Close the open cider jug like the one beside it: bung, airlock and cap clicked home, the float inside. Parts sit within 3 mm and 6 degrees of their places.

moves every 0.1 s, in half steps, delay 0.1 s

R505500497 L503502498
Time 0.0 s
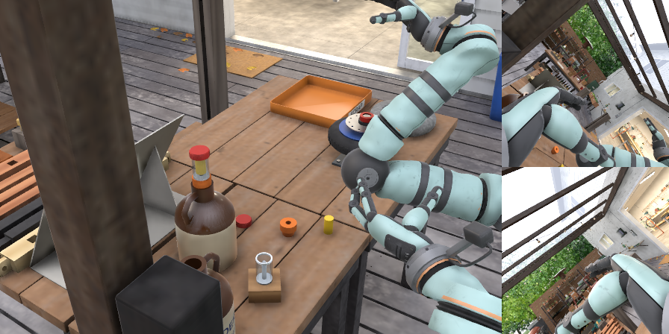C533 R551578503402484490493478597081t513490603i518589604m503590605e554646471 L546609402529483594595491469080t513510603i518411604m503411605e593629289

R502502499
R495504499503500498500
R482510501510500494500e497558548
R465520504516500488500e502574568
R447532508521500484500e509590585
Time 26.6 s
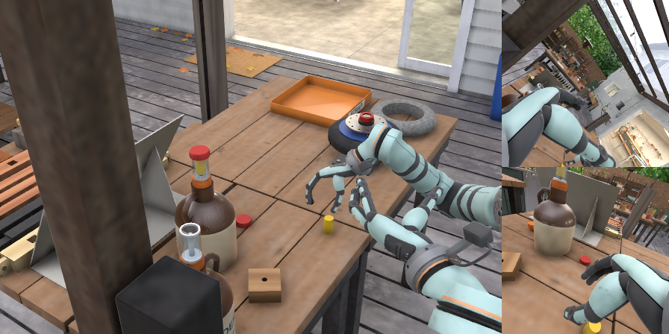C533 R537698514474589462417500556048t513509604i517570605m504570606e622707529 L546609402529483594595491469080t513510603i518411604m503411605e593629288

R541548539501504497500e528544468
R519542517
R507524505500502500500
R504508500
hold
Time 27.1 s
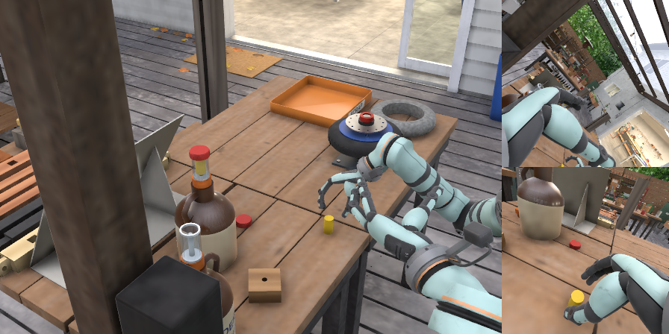C533 R544707521473589463419500558048t513509604i517570605m504570606e632717522 L546609402529483594595491469080t513510603i518411604m503411605e593629289

hold
R494518501t500505500i500495500m500495500
R488534503
R492536502502502499500t500505500i500495500m500495500
R498530501i500498500m500499500
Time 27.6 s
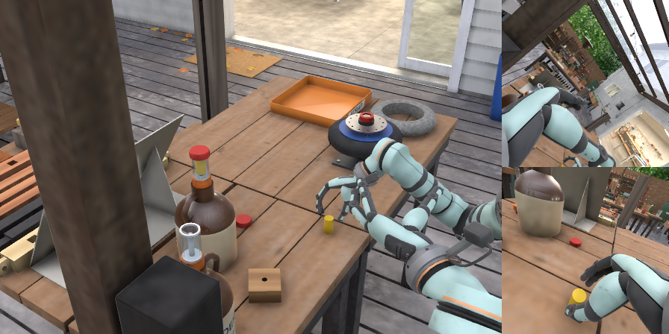C533 R542712522474589463419500558040t513513604i517566605m504566606e632719519 L546609402529483594595491469080t513510603i518411604m503411605e593629289

R502518499t500508499i500495499m500497499
Rt500501500i500499500m500499500
hold
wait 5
Rt500505500i500495500m500494500
hold
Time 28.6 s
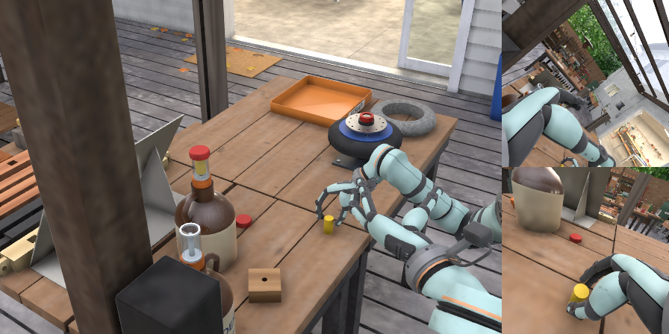C533 R542715522474589464419500559035t513516604i517563605m504564606e632722517 L546609402529483594595491469080t513510603i518411604m503411605e593629289

Ri500495500m500494500
Rt500504500i500495500m500494500
Rt500504500i500495500m500494500
Rt500504500i500495500m500494500
Rt500502500i500495500
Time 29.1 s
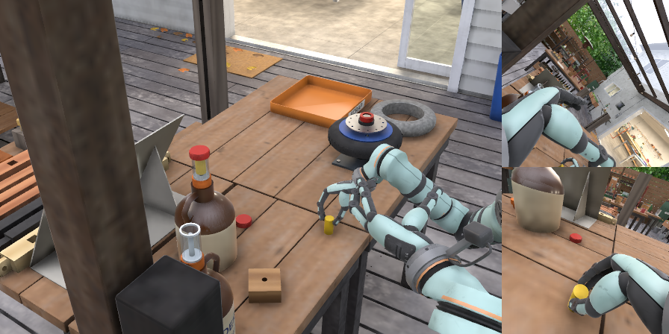C533 R542715522474589464419500559021t513522605i517556605m504554606e632722517 L546609402529483594595491469080t513510603i518411604m503411605e593629289

Rt500499500i500495500m500500499
R502500499t500502500i500499500m500498499
Rt501510498i500497499m500496499
Rt501516495i500494497m500494498
Rt501519494i500491496m500493497
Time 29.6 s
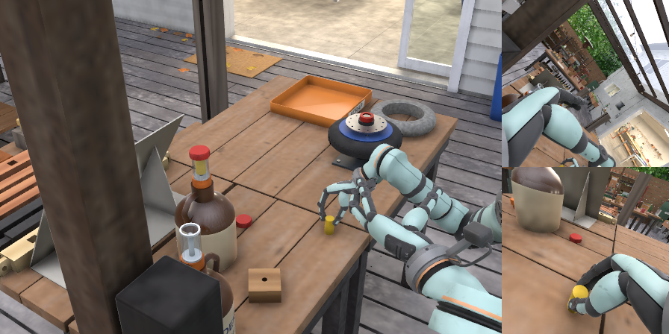C533 R542715522474589464419500559018t513522605i517552606m504552606e632722517 L546609402529483594595491469080t513510603i518411604m503411605e593629289

R500488496t501517495e476498502
R496466489500498500500t500514496i499492497e467486514
R483446475t500511497i499494499
R467434459502498499500
R457430446502498499500t500512497i500493498
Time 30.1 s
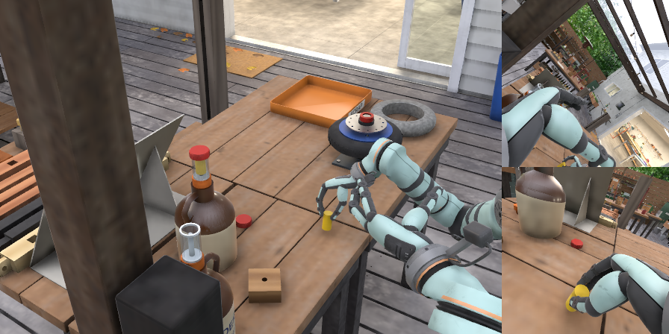C533 R539709519474589463419500558016t513524604i517552605m503552606e628718521 L546609402529483594595491469080t513510603i518411604m503411605e593629289

R453430439500496500500t500514496i500492497e416440527
R452428437500496500500t500516495i500491497m501492497e411436519
R451428438502496499500t501517495e413428513
R451428438e412426504
R452426437501498502500e412430495
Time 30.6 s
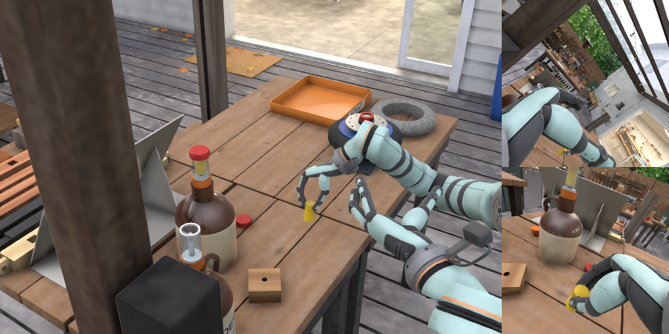C533 R526690504477591465417501556015t513524604i518551605m504552606e609698530 L546609402529483594595491469080t513510603i518411604m503411605e593629288

R452426437501496502500e412434484
R451426438500496500500e411440470
R451426436500496500500e409446458
R450428434501496502500e410454448
R449430432501496502500e411460438
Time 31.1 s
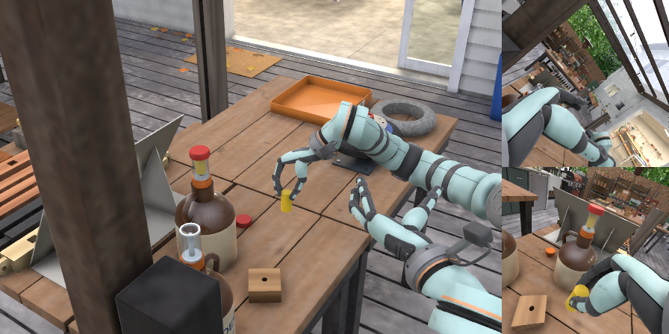C533 R512670488479592466416501554015t513524604i518551605m504552606e588676527 L546609402529483594595491469080t513510603i518411604m503411605e593629288

R448432430500496500500e412464428
R449434428500494500500e416466419
R449436428503494501500e425468414
R448438426
R447442424501496502500
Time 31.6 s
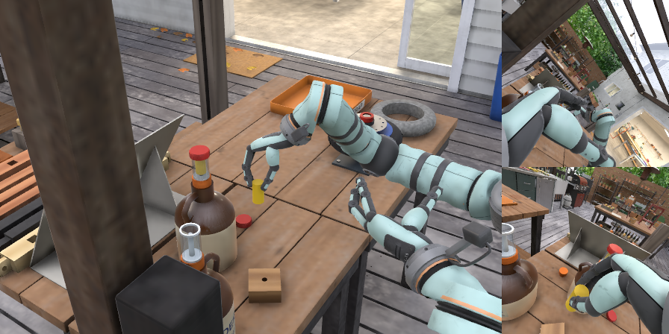C533 R497652471481592466414501551015t513524604i518551605m504552606e568662510 L546609402529483594595491469080t513510603i518411604m503411605e593629289

R443448422503496501500
R442456420503496501500
R443468417502496499500
R444482415502496499500
R452494424501496502500
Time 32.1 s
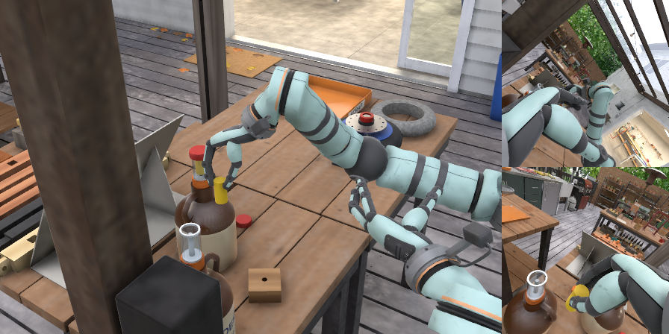C533 R480639451484593467413502549015t513524604i518551605m504552606e556648483 L546609402529483594595491469080t513510603i518411604m503411605e593629289

R467500443502496503500
R485502465
R499504482
Rt500514496i499493498
Rt500511497i499494498m500493497
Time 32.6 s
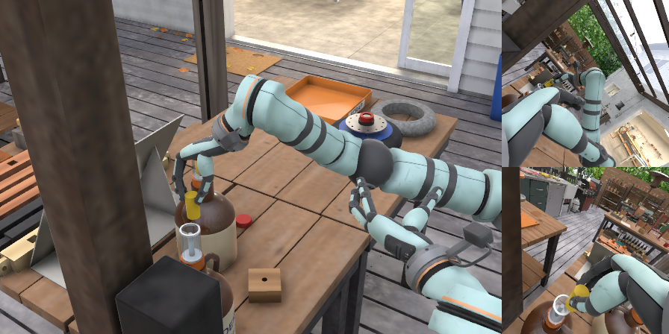C533 R471637439484593468412501547015t513524604i518551605m504552606e555640468 L546609402529483594595491469080t513510603i518411604m503411605e593629289

hold
hold
hold
R509504495
hold
R510504497
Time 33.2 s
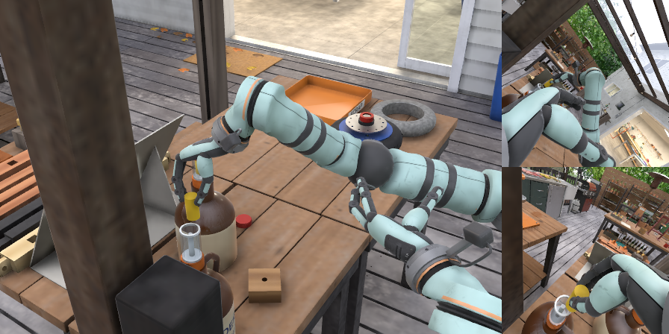C533 R471638439484593468412501547016t513523604i517551605m504552606e555641468 L546609402529483594595491469080t513510603i518411604m503411605e593629289

hold
hold
R507514492501500502500
R503526485502500503500
R504530486502500503500
R506528490
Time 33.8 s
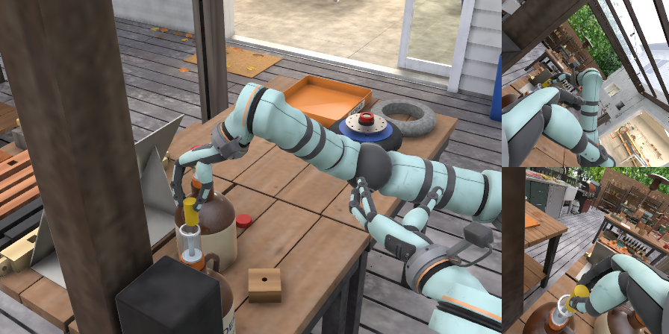C533 R470641437483593469412499547016t513523604i517551605m504552606e554643468 L546609402529483594595491469080t513510603i518411604m503411605e593629289

R507528496
R508528498
R508526498
R508522498
R508514498
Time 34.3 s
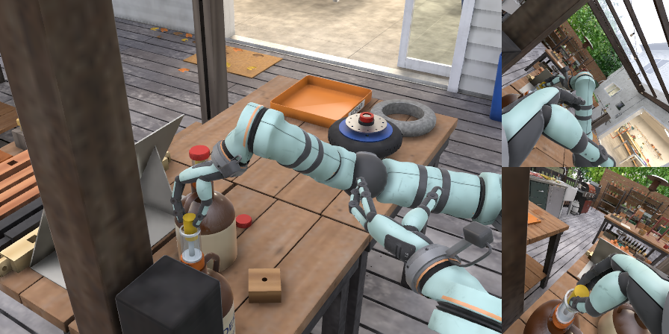C533 R469648437482593469412498547016t513523604i517551605m504552606e553649471 L546609402529483594595491469080t513510603i518411604m503411605e593629289

hold
hold
hold
R508502498501500502500
Rt499509498i500496499m500495498
R506500499t500503499i500499499m500498499
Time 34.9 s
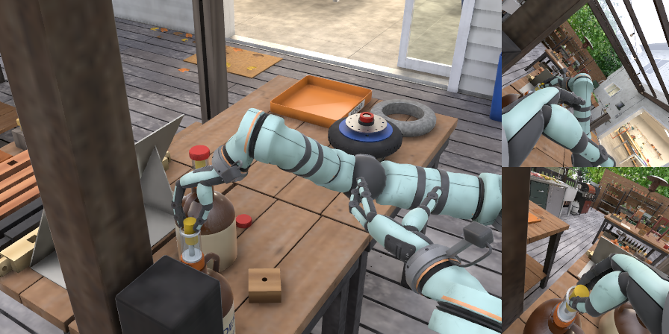C533 R470649437481593470412498547016t513523604i517551605m504552606e553651471 L546609402529483594595491469080t513510603i518411604m503411605e593629289

Rt500499500i500501500m500501500
R508498498t500499500i500501500m500501500
R509498499t500499500i500502500m500502500
R517494513t500498500i500503500m500503500
R525494532502500499500t500495500i500507500m500507500
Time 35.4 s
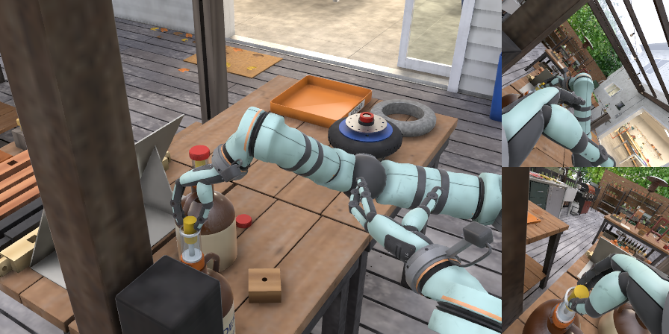C533 R470649437481593470412498547020t513521605i517553605m503554606e553651471 L546609402529483594595491469080t513510603i518411604m503411605e593629289

R536508558502500496500t500490500i500512500m500512500
R545524578502502496500t500486500i500515500m500515500
R548532588505502497500t500485499i500516500m500515499
R549532589504500495500t500491499
R551532588504500495500t500496500
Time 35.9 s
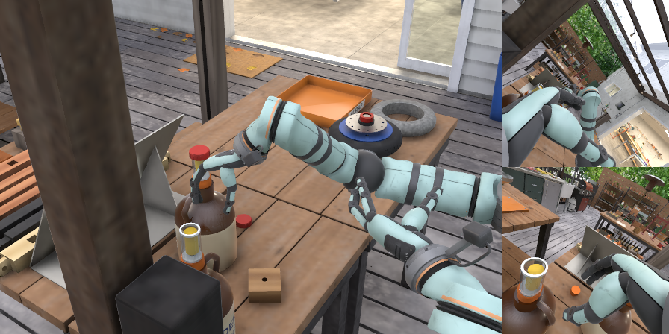C533 R479653457483595473412497547055t513505604i517573605m503572605e556658488 L546609402529483594595491469080t513510603i518411604m503411605e593629289

R551532588504502495500m500502500
R546536589504502495500
R544538588506500494500
R540542590506500494500
R536544587504502495500
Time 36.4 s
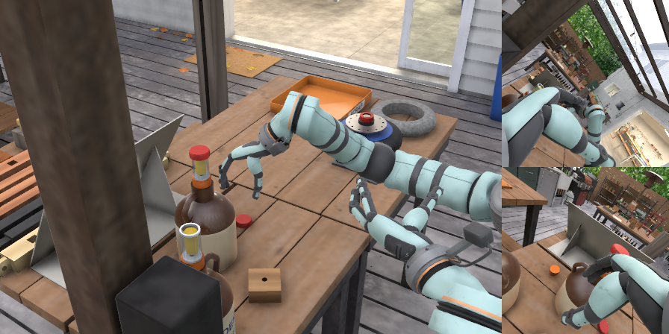C533 R491663482486596477412498548060t513503605i517576605m503576605e567666509 L546609402529483594595491469080t513510603i518411604m503411605e593629288

R534548587505502497500
R527554584507500496500
R519560581506502494500
R513566578504502495500e526544513
R502572572505502497500e515548503
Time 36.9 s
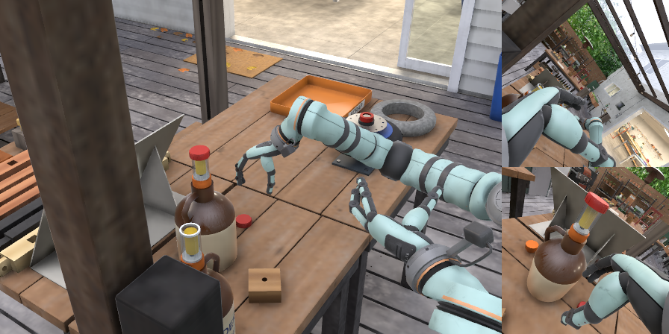C533 R497678506489598482413500549060t513503605i517576605m503576605e582674523 L546609402529483594595491469080t513510603i518411604m503411605e593629288

R492578567505502497500e505546493
R485582559505502497500
R481584555505502497500
R479584551505500497500
R482580545506500499500
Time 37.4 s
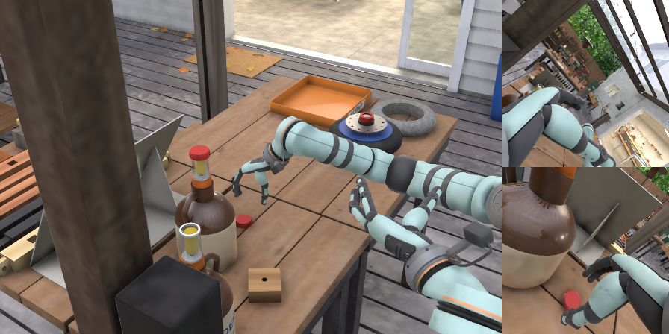C533 R493700524493599485413501550060t513503605i517576605m503576605e587684525 L546609402529483594595491469080t513510603i518411604m503411605e593629288

R489566529504502500500
R497548511
R503524501
R504506495
hold
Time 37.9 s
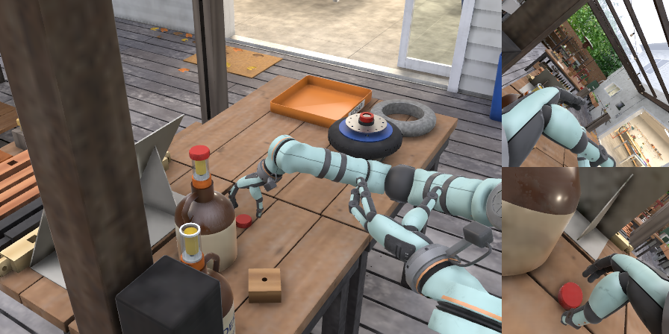C533 R490714530493599488413500550060t513503605i517576605m503576605e588690523 L546609402529483594595491469080t513510603i518411604m503411605e593629288

hold
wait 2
R503498498
R503496498
hold
hold
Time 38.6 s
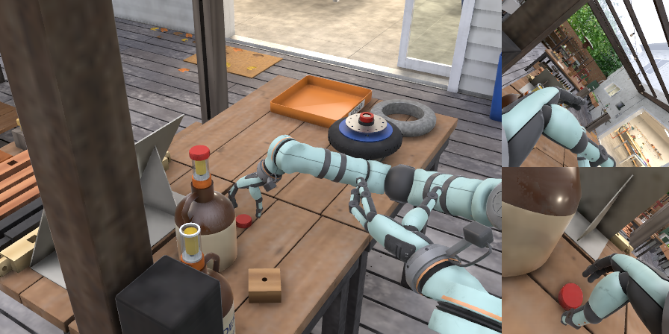C533 R490714530493599488413500550060t513503605i517576605m503576605e587690523 L546609402529483594595491469080t513510603i518411604m503411605e593629288

hold
R500512500t500502500i500498500m500499500
R497524502t500509500i500494500m500497500
R497530502t500503500i500498500m500499500
R498530501t500499500m500499500
R503526501
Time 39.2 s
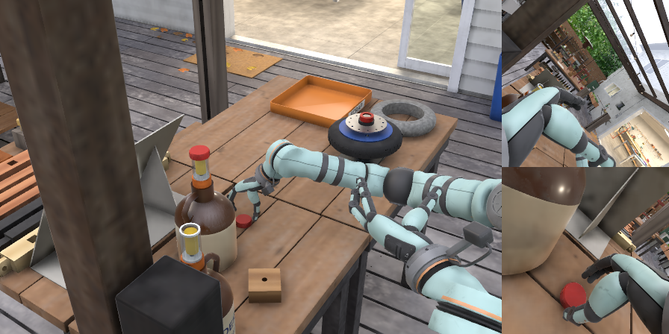C533 R489718531493599488413500550052t513508605i517572605m503574605e587691521 L546609402529483594595491469080t513510603i518411604m503411605e593629288

R505520497
R505510497
hold
hold
hold
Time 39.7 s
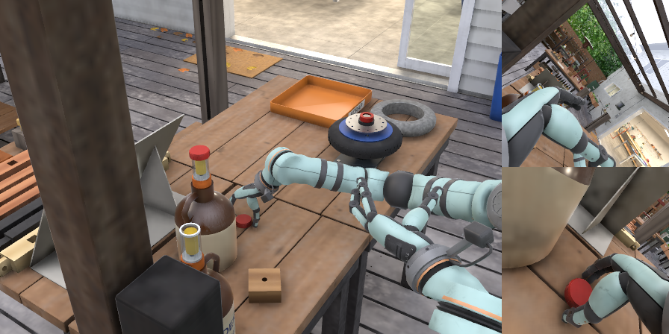C533 R488722531493599488413500550056t513505605i517573605m503574605e587693521 L546609402529483594595491469080t513510603i518411604m503411605e593629288

hold
Rt500502500i500497500m500497500
Rt500504500i500495500m500495500
Ri500495500
Rt500504500i500495500m500495500
Rt500504500i500495500m500495500
Rt500504500i500495500m500495500
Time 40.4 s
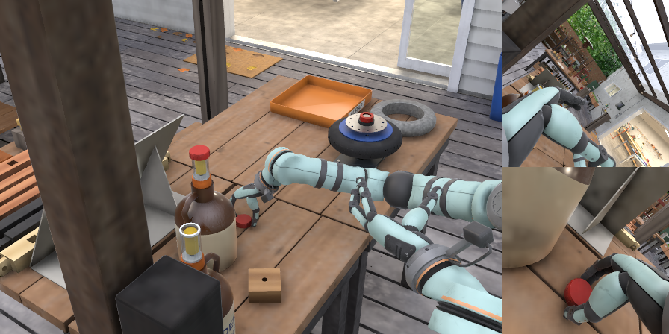C533 R488722531493599488413500550046t513509605i517567605m503569605e587693521 L546609402529483594595491469080t513510603i518411604m503411605e593629288

Rt500504500i500495500m500495500
Rt500504500i500495500m500496500
Rt500499500i500501500m500496500
Rm500496501
Ri500501500m500496501
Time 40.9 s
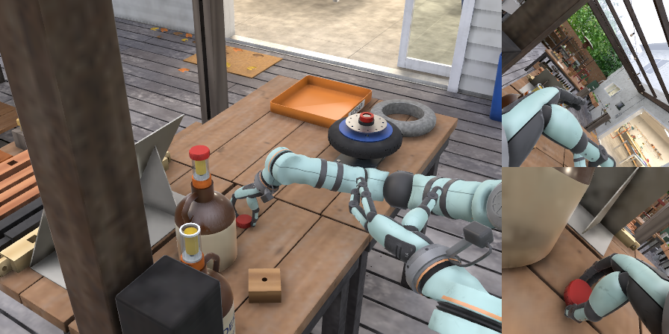C533 R488722531493599488413500550040t513511605i518564605m504563605e587693521 L546609402529483594595491469080t513510603i518411604m503411605e593629288

Rt500509499i500494499m500499500
Rt501517497i500489498m500497498
Rt501523495i500486497m500495498
R505498497t501521496m500494498
R510478490500498500500i499486497m500492498
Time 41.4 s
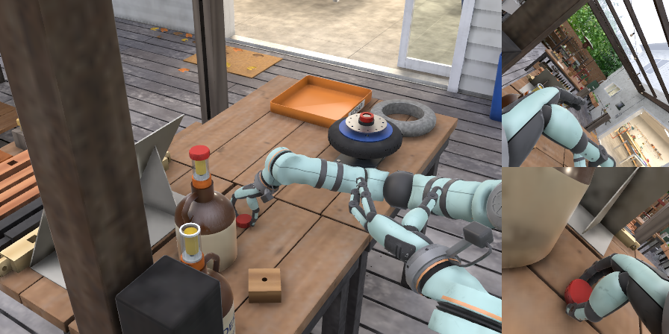C533 R488722531493599488413500550036t513514604i518562605m503563605e587693521 L546609402529483594595491469080t513510603i518411604m503411605e593629288

R518456478500496500500t502520496
R535446457499494498500
R549442437498492497500
R549438425498492497500
R545440421498490497500
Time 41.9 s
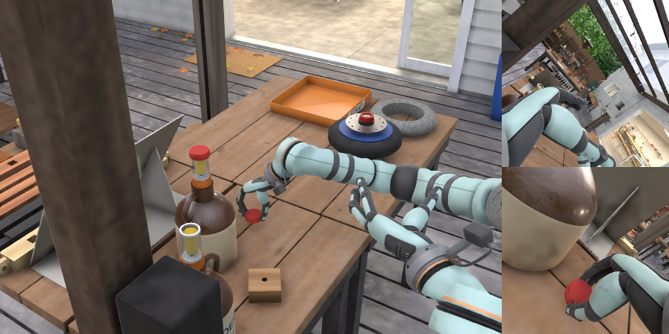C533 R496710521495599488411501545036t513514604i518562605m503562605e591691524 L546609402529483594595491469080t513510603i518411604m503411605e593629288

R535438416498490497500
R525436414497490495500
R515434413497490495500
R506432411498490497500
R498432409498488497500
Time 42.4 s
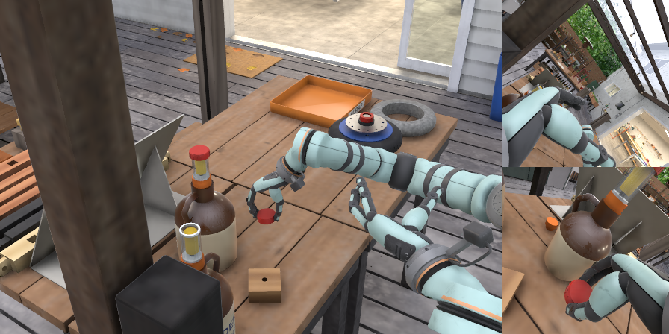C533 R502693498500599486407505537036t513514604i518562605m503562605e587683525 L546609402529483594595491469080t513510603i518411604m503411605e593629288

R494434409498488497500
R490434411498490497500e431472445
R486434411498490497500
R484436412498490497500
R486434411496490498500
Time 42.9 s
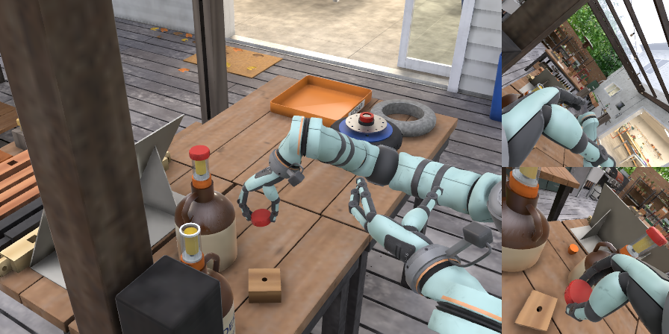C533 R499675474505599486404509528036t513514604i518562605m503562605e572671514 L546609402529483594595491469080t513510603i518411604m503411605e593629289

R487434413497490499500
R487436413499490498500
R486436411499492498500e455464413
R486436411497492499500
R488438415497490499500
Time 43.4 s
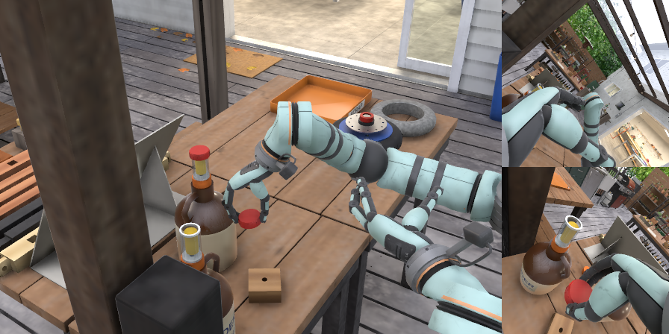C533 R494658450509598485403512519036t513514604i518562605m503562605e559657496 L546609402529483594595491469080t513510603i518411604m503411605e593629289

R491442420499490498500
R494454434499492498500
R499470454
R503486477498498501500
R505496493
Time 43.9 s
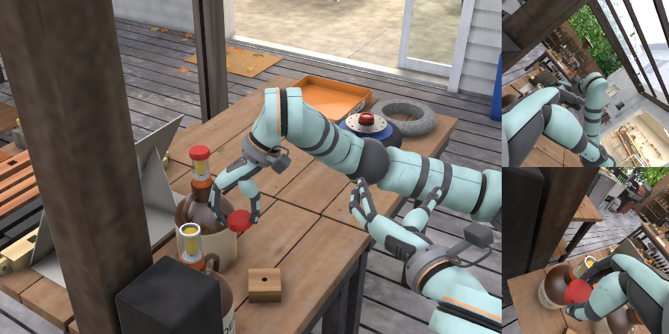C533 R491645434512598485402514512036t513514604i518562605m503562605e555644476 L546609401529483594595491469080t513510603i518411604m503411605e593629289

hold
hold
hold
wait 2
R507502500
hold
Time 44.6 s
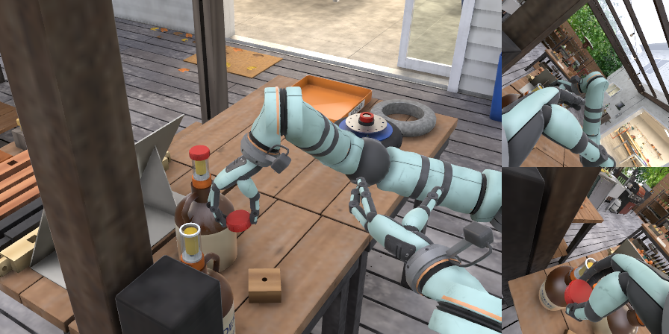C533 R490645433512598485402514512036t513514604i518562605m503562605e555644475 L546609402529483594595491469080t513510603i518411604m503411605e593629289

hold
hold
B504499500
Rt500521496 B514497500
B527494500
B537491500
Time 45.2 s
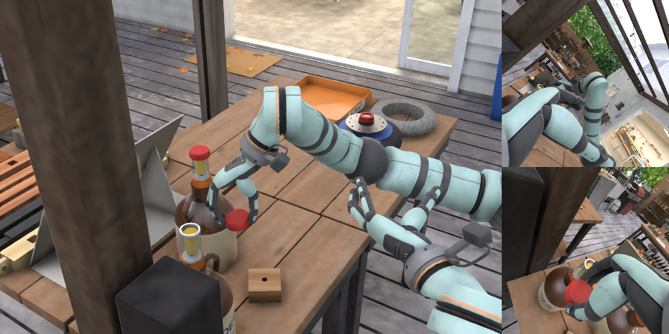C533 R489645433512598485402513512036t513514604i518562605m503562605e552644476 L545608401529483594595491469080t513510603i518411604m503411605e590629289

B540489499
B535490499
B523494499
R526488497 B509498499
Rt503521495
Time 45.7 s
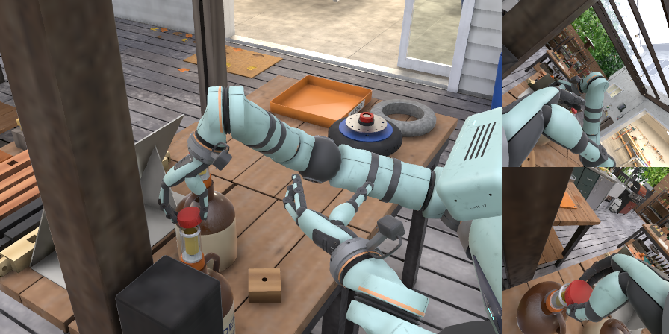C533 R468647439513598484402515512036t512514605i518562605m503562605e535644482 L524610407529483594595490469080t513510603i518411604m503411605e573628294

hold
hold
hold
hold
hold
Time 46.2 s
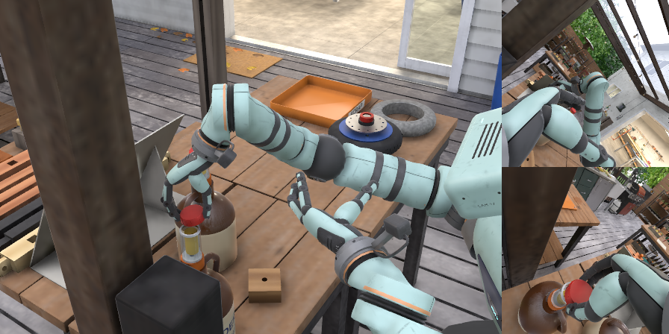C533 R470646438512598485402514512036t513514604i518562605m503562605e534644481 L526609406529483594595491469080t513510603i518411604m503411605e572628294

hold
hold
hold
R501508495495500503500
R498512492492500507500
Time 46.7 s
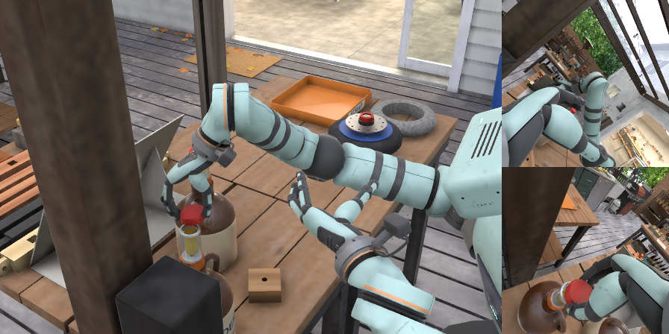C533 R470645438512598485402514512036t513514604i518562605m503562605e534644481 L526609406529483594595491469080t513510603i518411604m503411605e573628294

R499514491492500507500
R502512492494502506500
R503510494496502505500
R505508497
R508506498
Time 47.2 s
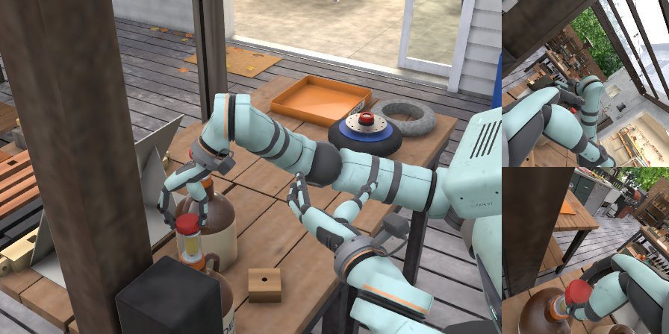C533 R468649436507597479401509512036t513514604i518562605m503562605e534649483 L526609406529483594595491469080t513510603i518411604m503411605e573628294

R510504497
R510502497
R511502498
R511504498501500506500
R510504497503500512500
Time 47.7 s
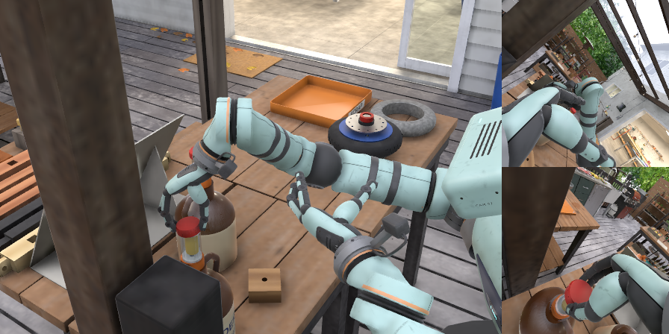C533 R469650436507597479401509512036t513514604i518562605m503562605e534650484 L526609406529483594595491469080t513510603i518411604m503411605e573628294

R510502497503500517500
R508502498501500518500
R507502496500500512500
R505500497500500504500
hold
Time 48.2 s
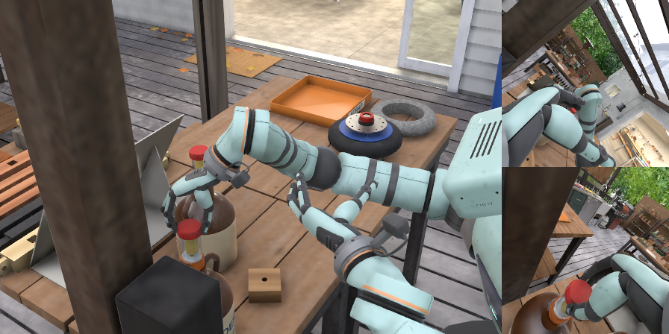C533 R469652436493598480401496512036t513514604i517562605m503562605e534655488 L526609406529483594595491469080t513510603i518411604m503411605e573628294

hold
Rt501516497i500490498m501494498
Rt500505500i500496500m500498500
Rt500499500i500501500m500501500
Rt500499500i500501500m500502500
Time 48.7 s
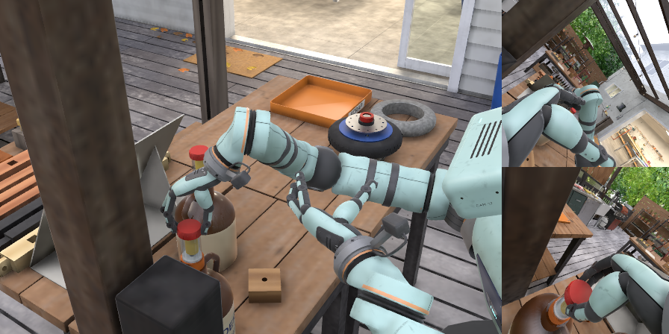C533 R469652436493598480401496512038t512512605i518562605m503562605e534655488 L526609406529483594595491469080t513510603i518411604m503411605e572628294

Rt500499500i500502500m500502500
Rt500499500i500503500m500503500
Rt500496500i500506500m500506500
Ri500506500
Rt500498500m500504500
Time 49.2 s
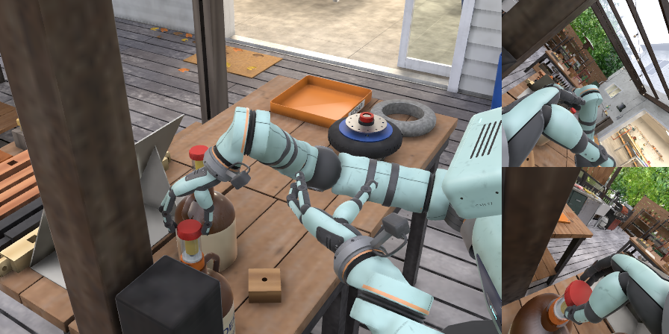C533 R469652436493598480401496512046t512509605i518567605m503568605e534655488 L526609406529483594595491469080t513510603i518411604m503411605e573628294

hold
R508496498502500499500i500501500
R507488496513500495500
R508480493526500492500
R514478492526500492500
